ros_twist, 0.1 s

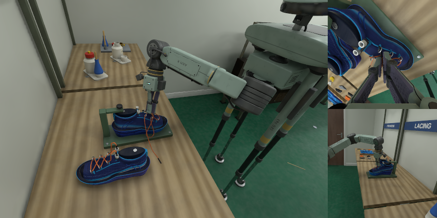R 720 -128 133, 21 24 -95, -81 -49 -31, 2. Base. Camera 960 341 577, -43 -64 -64, -87 48 10

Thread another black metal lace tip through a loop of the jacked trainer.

twist: {linear: {x: 0.009, y: -0.001, z: 0.002}, angular: {x: 0.14, y: -0.20, z: -0.53}}
gripper: {position: 0.000}
cmd_vel: {linear: {x: 0.000, y: 0.000}, angular: {z: 0.00}}
